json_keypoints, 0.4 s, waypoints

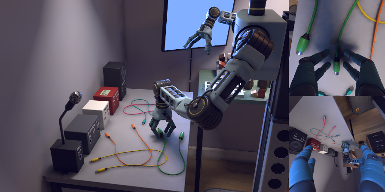R 291 -321 296, 31 60 -74, -89 46 0, 112, tips 19 -66 131, 19 66 131, -19 66 131, -19 -66 131. L 401 122 19, 0 0 -100, 89 46 0, 31, tips 19 24 131, 19 -24 131, -19 -24 131, -19 24 131. Base. Camera 200 1254 717, 22 -89 -41, -97 -23 -2
{"right": {"points": [254.4, -392.9, 384.8, 350.0, -351.6, 295.9, 233.0, -291.1, 295.9], "thumb": [18.6, -65.9, 131.1], "index": [18.6, 65.7, 131.2], "middle": [-18.6, 65.8, 131.2], "ring": [-18.6, -65.8, 131.2]}, "left": {"points": [400.9, 121.6, 139.4, 423.6, 133.6, 19.4, 378.2, 109.8, 19.4], "thumb": [18.6, 23.8, 131.1], "index": [18.6, -23.7, 131.3], "middle": [-18.6, -23.7, 131.3], "ring": [-18.6, 23.7, 131.3]}, "base": [0.0, 0.0, 0.000]}

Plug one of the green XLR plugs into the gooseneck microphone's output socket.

{"right": {"points": [254.4, -392.8, 384.9, 349.9, -351.6, 296.0, 232.9, -291.1, 295.8], "thumb": [18.6, -65.8, 131.2], "middle": [-18.6, 65.7, 131.2], "ring": [-18.6, -65.7, 131.2]}, "left": {"points": [400.5, 121.5, 136.5, 420.5, 131.9, 16.5, 380.9, 111.2, 16.4], "thumb": [18.6, 18.8, 131.1], "index": [18.6, -17.7, 131.3], "middle": [-18.6, -17.7, 131.3], "ring": [-18.6, 17.8, 131.3]}}
